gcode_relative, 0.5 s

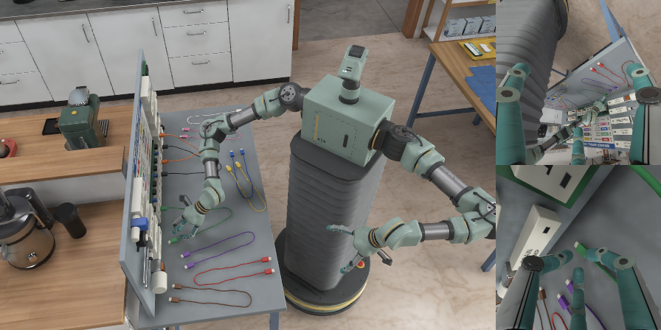R 589 -398 53, 60 -38 -71, -59 38 -71, 24, tips 0 -18 147, 19 10 147, -18 10 146. L 383 231 286, -2 -53 -85, 88 39 -27, 142, tips 0 82 147, 71 -41 147, -71 -41 147. Base. Camera 1120 437 1491, -51 -43 -74, -61 79 -4

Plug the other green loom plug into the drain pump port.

T1 G91 G1 X21.8 Y-11.4 Z-24.3 A0.0 B0.1 C1.7 S32.1
T1 M100 (thumb) 0.0 -6.2 0.1
T1 M100 (index) 1.6 2.3 0.6
T1 M100 (middle) -3.1 2.0 0.0
